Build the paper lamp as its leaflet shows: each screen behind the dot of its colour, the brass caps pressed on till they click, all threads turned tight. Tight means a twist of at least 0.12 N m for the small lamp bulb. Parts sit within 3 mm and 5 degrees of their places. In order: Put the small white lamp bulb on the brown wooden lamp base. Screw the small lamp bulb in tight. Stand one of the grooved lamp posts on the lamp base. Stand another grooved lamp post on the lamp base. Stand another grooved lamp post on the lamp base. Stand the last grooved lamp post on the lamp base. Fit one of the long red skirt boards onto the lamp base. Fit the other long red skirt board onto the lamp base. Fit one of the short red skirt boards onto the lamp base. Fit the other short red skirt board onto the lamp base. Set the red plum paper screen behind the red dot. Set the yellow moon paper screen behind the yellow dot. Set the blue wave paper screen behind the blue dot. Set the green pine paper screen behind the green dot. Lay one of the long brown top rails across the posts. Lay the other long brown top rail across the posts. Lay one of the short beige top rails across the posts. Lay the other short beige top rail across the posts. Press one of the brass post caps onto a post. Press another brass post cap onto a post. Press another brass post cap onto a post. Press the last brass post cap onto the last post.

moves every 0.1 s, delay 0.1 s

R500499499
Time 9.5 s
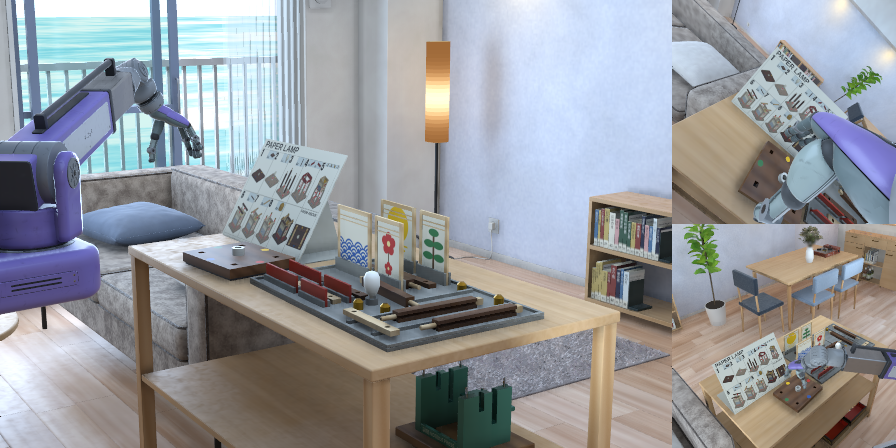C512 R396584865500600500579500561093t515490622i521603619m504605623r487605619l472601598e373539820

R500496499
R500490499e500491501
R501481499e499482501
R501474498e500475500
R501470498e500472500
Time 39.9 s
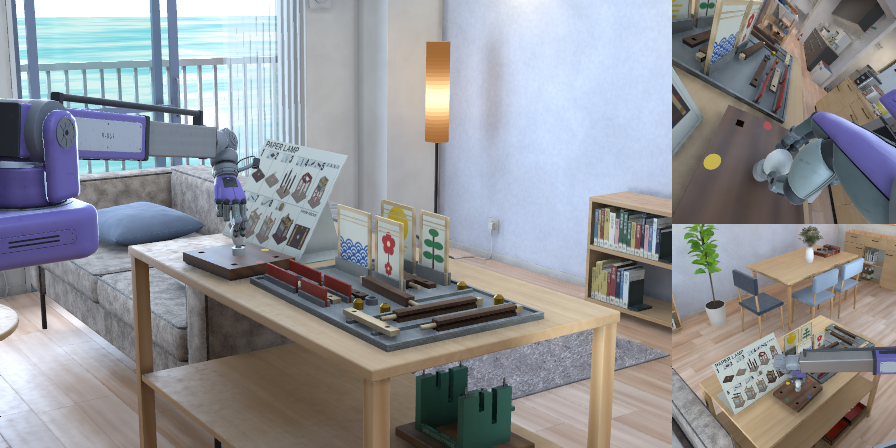C512 R436629852500600500528500404027t516525622i524568623m507568623r492529564l483531556e416574854

hold
hold
R500499499500500500500
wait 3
Rt500513497i499494499m500493498
Rt500502500i500499500m500499500r500500499
Rt500499500i500501500m500501500r499500500
Rr499500500
Rt500500499i500501500m500501500r500500499
Rt500499500i500501500m500501500r501500500
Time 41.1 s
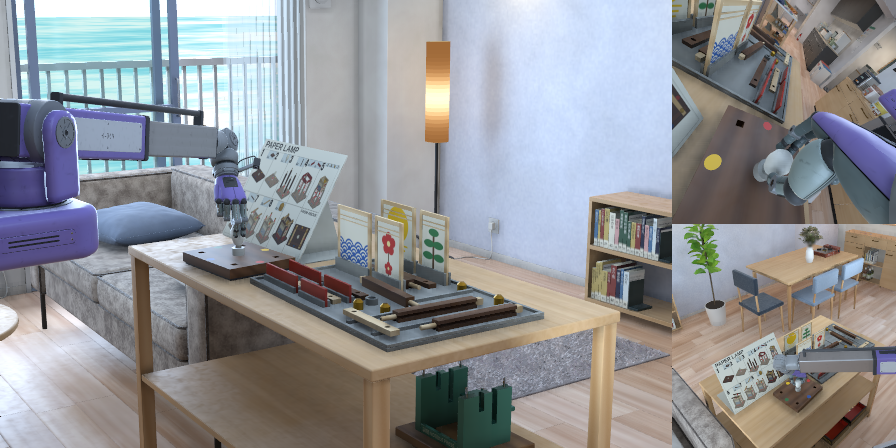C512 R436629852500600500528500404032t515523622i524570623m506570623r492529565l483531556e416575854

Rt500496500i500504500m500504500
Rt499495500i500505500m500506499r500500504l499501504
Rt500497500r499499506l499500505
Rt500499500r499501509l499500509
R500498498501491500500r499502508l500501507
R499499497501471500500r499503506l500502507
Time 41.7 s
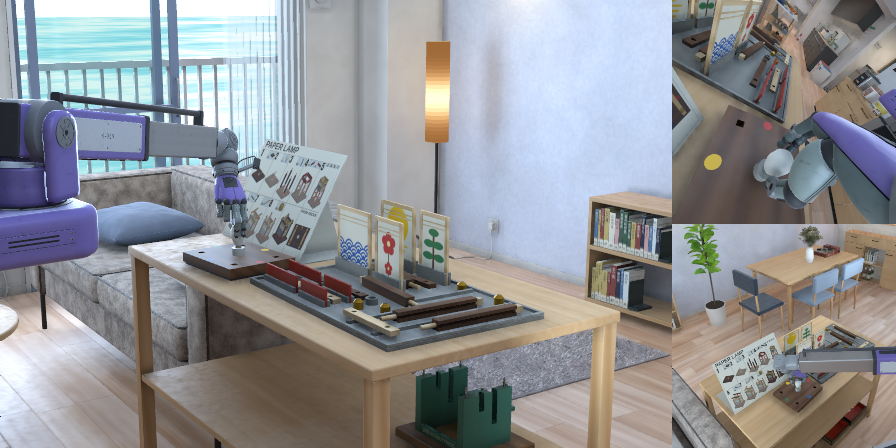C512 R436629852500600500529500404041t515519622i524576623m506576622r492529573l482531564e416575854

R499499497500453500500r499502504l500501506
R499499497500444500500m501499500r500501502l500501502
R499498498500443500500l500500502
R500498498501442499500
R500499499501442499500
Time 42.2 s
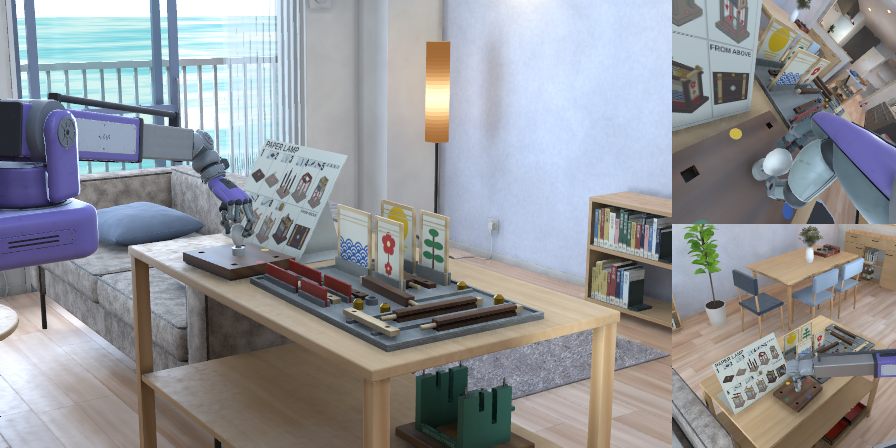C512 R436629852499600499589501455041t515520622i524576623m507575622r491531578l482532569e404574840

R500499499501443499500l500500501
R500498499501443500500
R500498498501442500500
R501499498502443500500
R501499499502444500500
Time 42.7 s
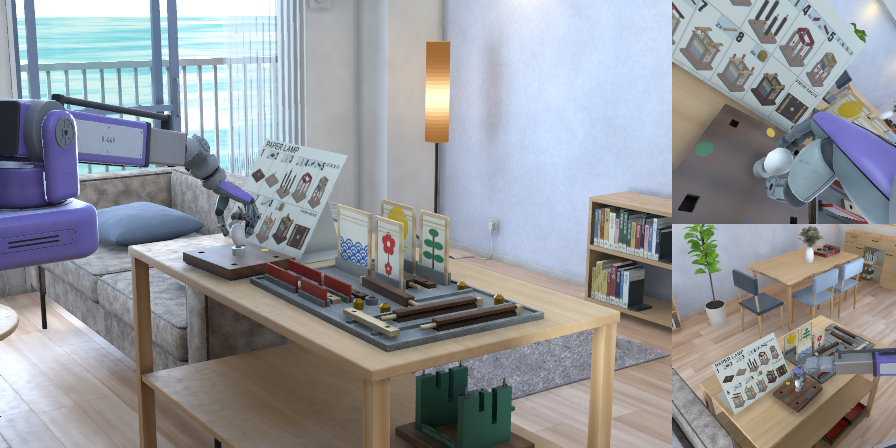C512 R436629852500600498588501548041t515520622i524576623m507575622r492531578l482532570e403573815

R501498499502445500500
R501498499502445501500
R502498499502445501500
R501498500501444501500
R501498500501444501500
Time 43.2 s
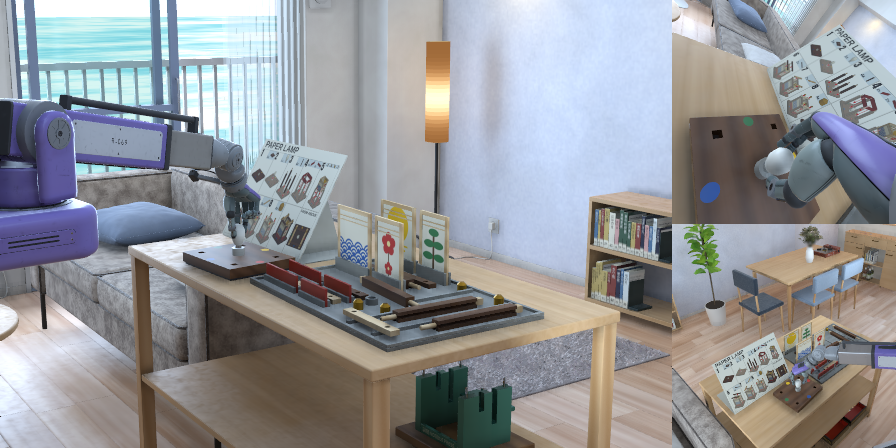C512 R436629852501600498514501599041t515520622i524576623m507575622r492531578l482532570e421573803

R500498500501442502500
R500498500501442502500
R500498500501442502500
R501498500500448502500
R501498499500466501500
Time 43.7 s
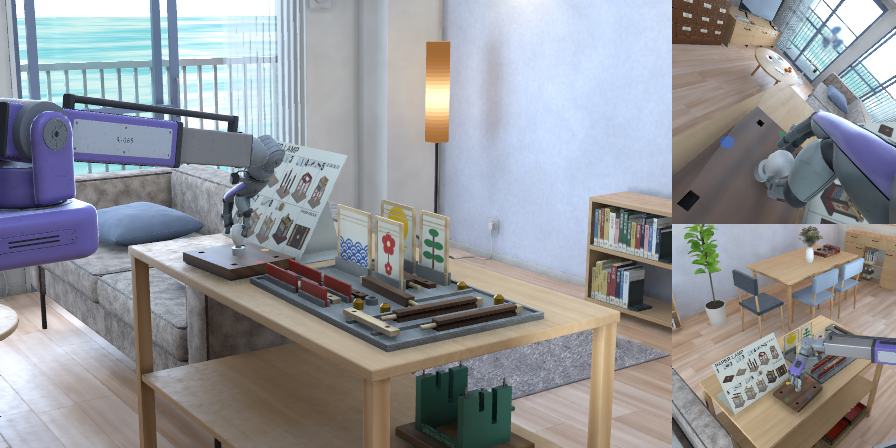C512 R435629852501600500427501568041t515520622i524576623m507575622r492531578l482532570e442574813

R501498499500485501500
hold
Rt500502500i500497500m500499500
Rt500505500i500495500m500496500
Ri500494500
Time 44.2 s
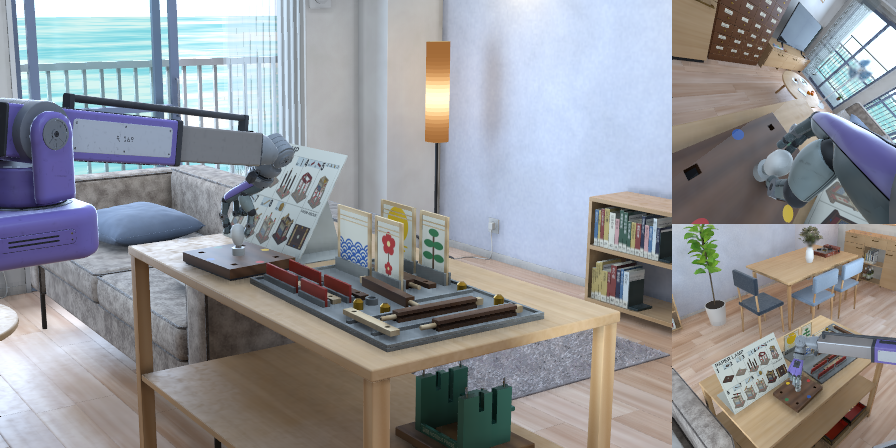C512 R436629852500600500414500551039t515520622i524574623m507575622r492531578l482532570e447574821

Rt500504500i500494500m500496500
Rt500501500i500494500m500496500
Rt500499500i500497500m500496500
Ri500499500m500496501
Rt500507499i499495499m499499500
Rt501515496i499490498m499495498r500499496l501500497
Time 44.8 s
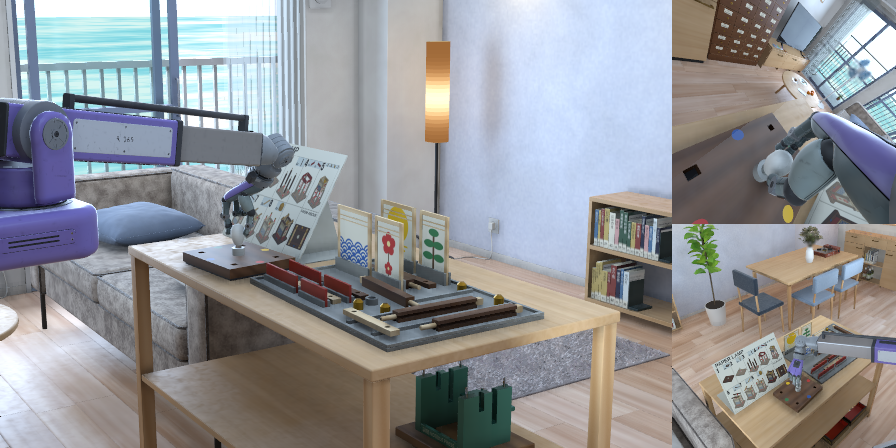C512 R436629852500600500414500551031t515522622i524568623m507569623r492531578l482532570e447574821

Rt502521494i498488497m499491496l502499496
R500499499500505500500t502519494r500499496
R500499499500524500500t502519494i498487497m500491497r500499496l502499496
R500499498500543500500t501516496i499489498m500493498r500499496l501499496
R500499498500555500500r500499496l501499496
R500499498500557500500t502518495i498488498m500492498r500499496l501499496
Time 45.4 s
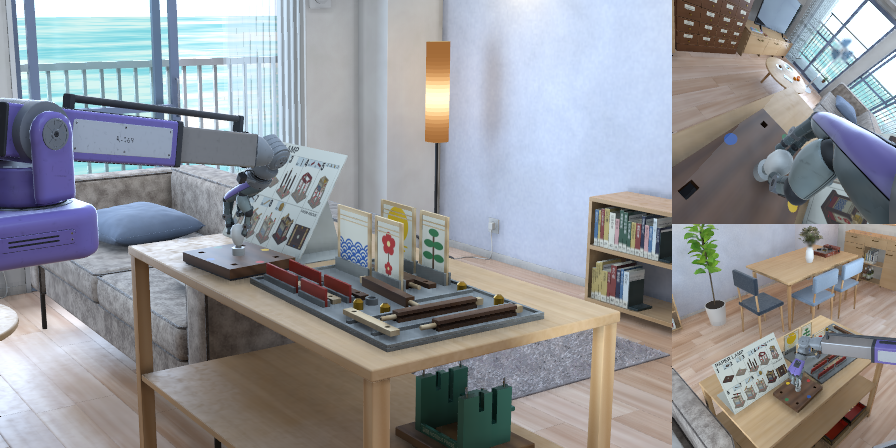C512 R436629852500600499431500573028t515525622i524567623m506568622r492530573l483531564e443574814

R500499498500557499500t503520494i498487497m500490497r500499496
R500500498501557499500t504522493i497485497m500489496r500499496l500500498
R500500498501557499500r500499496
R500500498500555499500i497485496r500500496l500501499
R500500498500555499500i497484496r500500496l500501499
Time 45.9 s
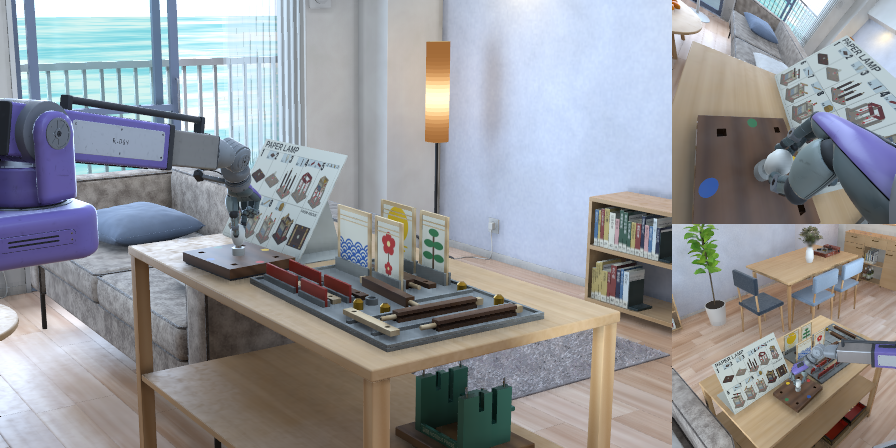C512 R436629852499600499521501598027t515526622i524568624m506569623r492528568l483530559e422574803

R499500498499554498500
R499500498499556498500
R500500498499556499500
R500500498499558499500r500501498l501500500
R500500498499557499500
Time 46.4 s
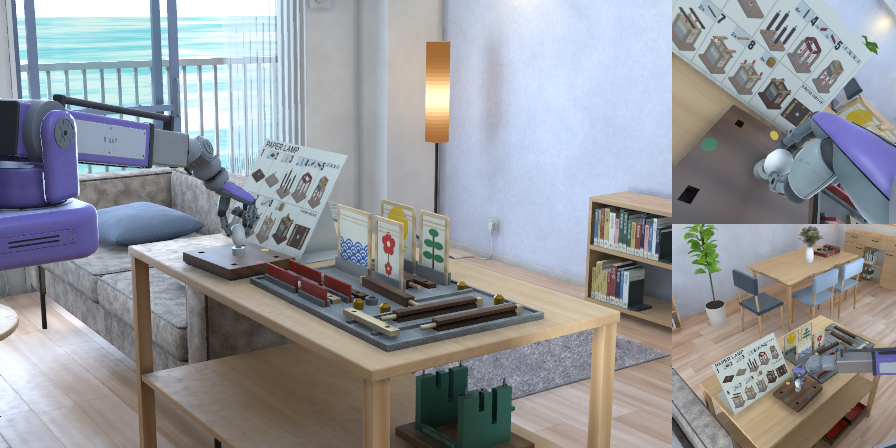C512 R436629852499600500591501541027t515526622i524568623m506568623r492528565l483531557e404574814

R499500498499557499500
R499500498498558500500
R499500498498559500500
R499499498498558500500
R499499498499558501500
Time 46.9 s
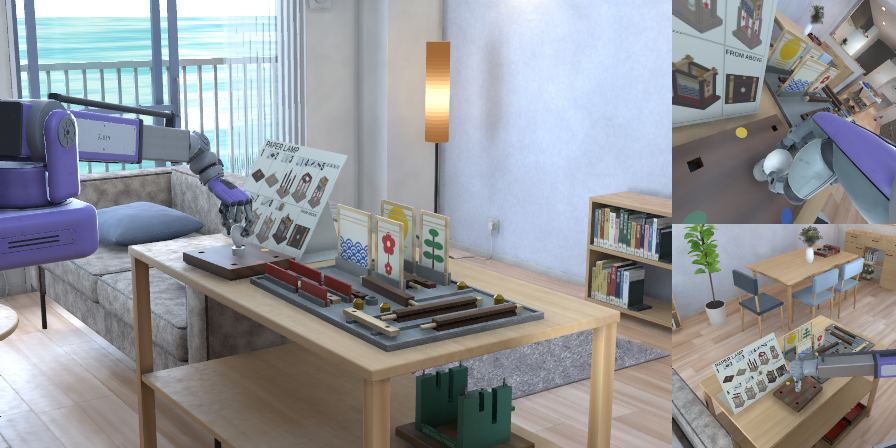C512 R436629852500600501586501448027t516525622i524568623m506568622r492529564l483531557e403574838

R499499498499555501500
R499499498499538501500
R499499499498517501500t500523492i498485496m500491497
R499499498499504501500
hold
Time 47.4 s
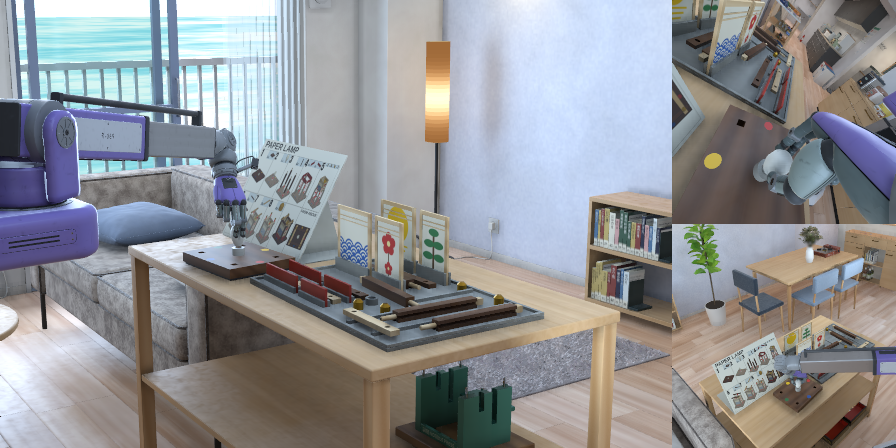C512 R436629852500600500529500404027t516525622i524567623m506567622r493529564l483531557e415575853

hold
R500499499500500500500
hold
hold
hold
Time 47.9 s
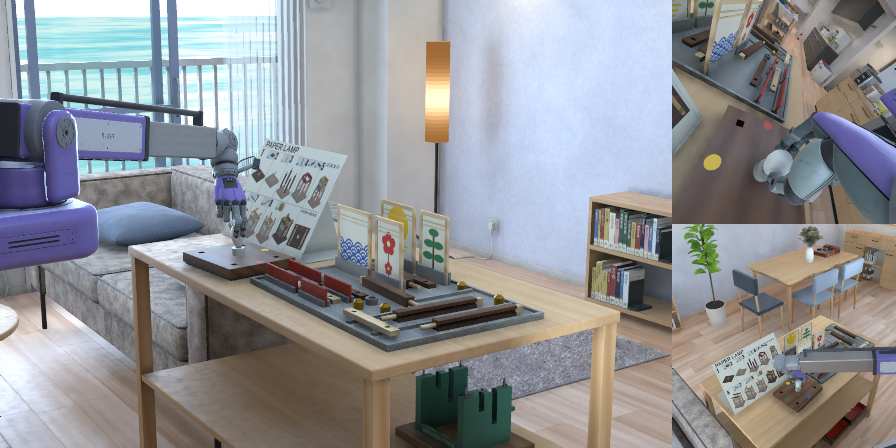C512 R436629852500600500528500404027t515525622i524567623m507567623r493529564l483531557e416575854

R500499499500500500500
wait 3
Rt501517495i498489498m499493498
Rt500506498i499496499m500498499r500500499
Rt500499500i500501500m501500500r500500499
Rm501501500r499500500
Ri500501500m500501500r499500500
Rt500499500m500501500r500500499
Rt500497500i500503500m500503500r500500499
Rt500494500i500508500m500506500r500500503l500500503
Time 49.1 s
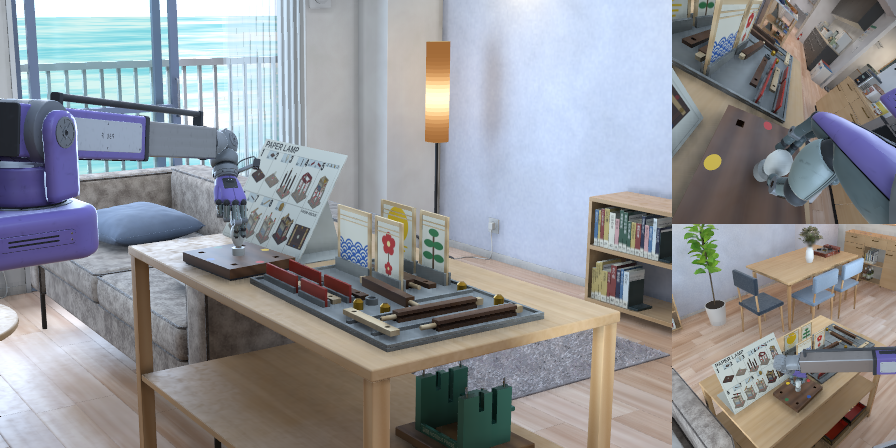C512 R436629852500600500528500404032t515522622i524569623m507570623r492529565l483531557e416575854

Rt500496500i500507500r499501507l500500508
Rt500499500i499504500r499501505l500500506
Ri499500500r499500503l499502507
Rm499500500r500501503l500502506
R500498499500496500500t500501500r500501503
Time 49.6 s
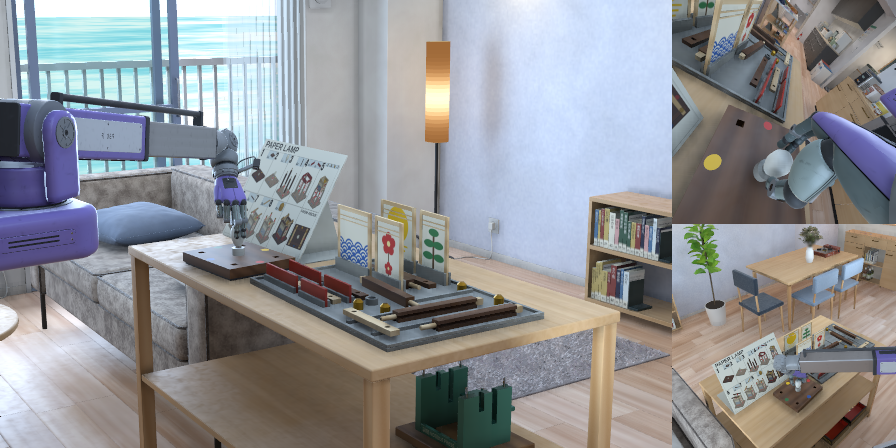C512 R436629852500600500528500404042t515519622i524576623m507576623r492530572l482531564e416575854

R499499498500478500500r500501503l500500504
R499499498500458500500r500501503l500501504
R499499497500447500500l500501502
R500498498500444500500r500500502l500501502
R500499498501443500500
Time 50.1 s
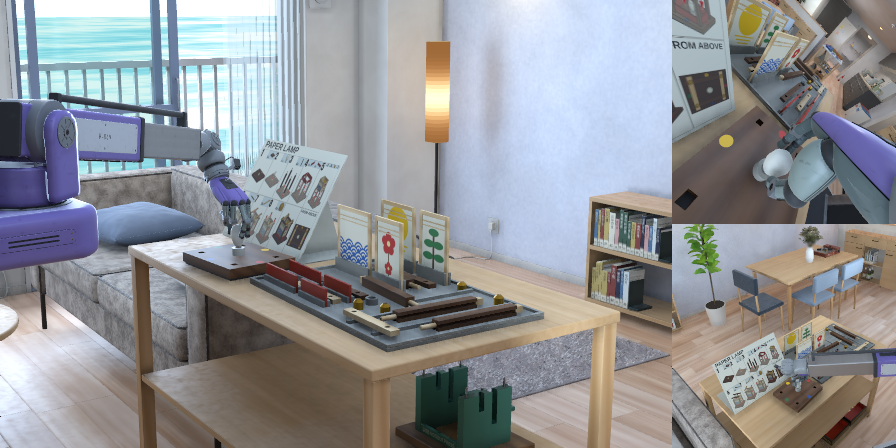C512 R436629852499600500574500433041t515519622i523575623m506576623r492531577l482532570e407575846

R500499499501443499500
R500499499501443499500
R500498499501444499500
R500498498501443500500
R500498498502444500500
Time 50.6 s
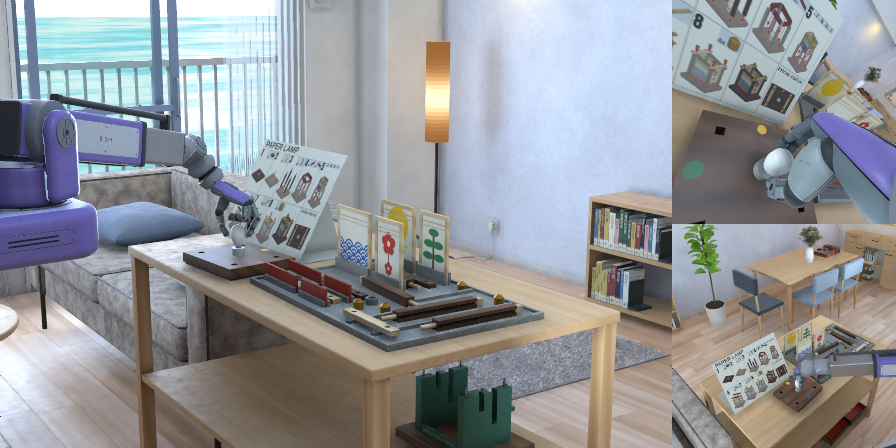C512 R436629852499600499598501522041t515519622i523575623m506576623r492531578l481532570e401574822

R501498498502445500500
R501498499502446500500
R501498499501446500500
R502498499501446501500
R502498499502446501500
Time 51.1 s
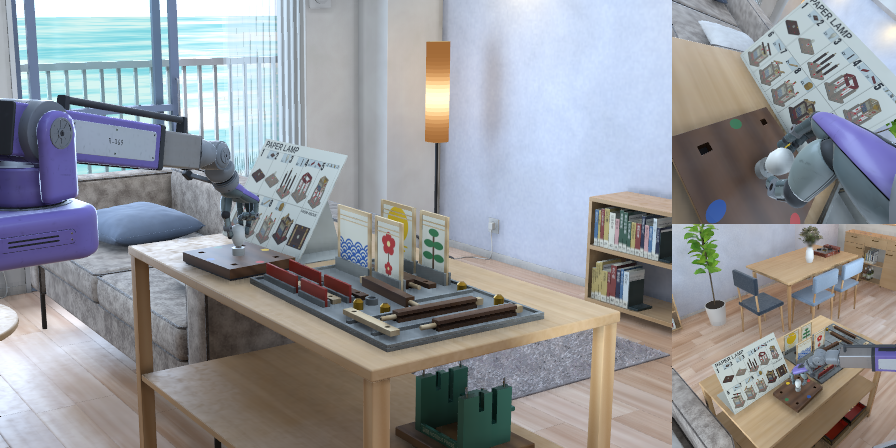C512 R436629852501600498541502591041t515519622i523575623m506576623r492531578l482532570e414574804

R501498500502444501500
R500498500502443501500
R500498500501444502500
R501499500500444502500
R501498500500444501500
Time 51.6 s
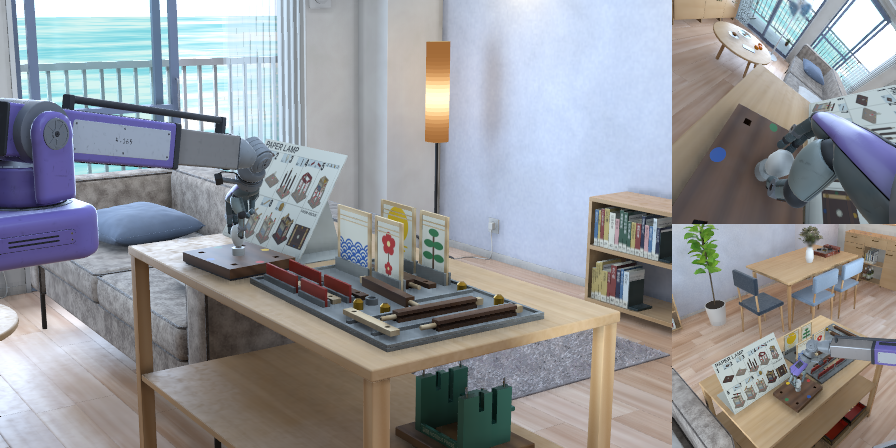C512 R436629852501600499451501587041t515519622i523575623m506576623r492531578l481532570e436574808

R501498500500460501500
R501498499500481502500
R500498498
Rt500501500i500496500m500499500
R500498499500500500500t500505500i500493500m500495500
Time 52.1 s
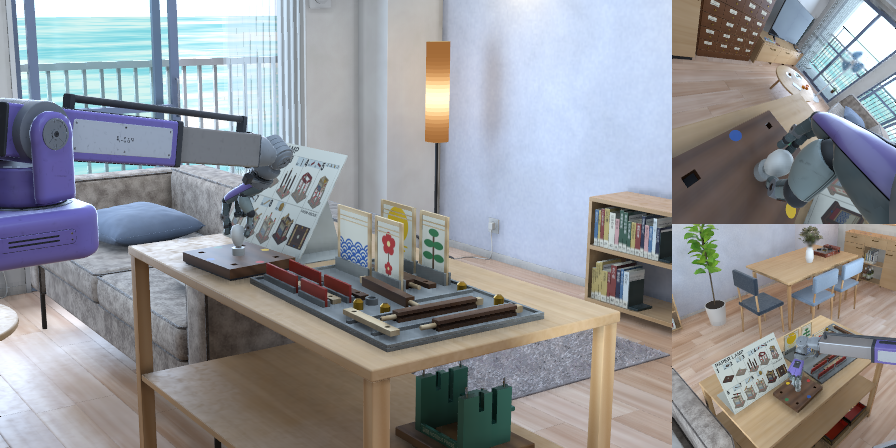C512 R436629852500600500418500557041t515519622i523575623m506576623r492531578l481532570e446575819

R500499499i500492500
Rt500505500i500492500m500495500
Rt500504500i500496500m500495500
Rt500499500i500498500m500495500
Rt500501500i500497500m500499500
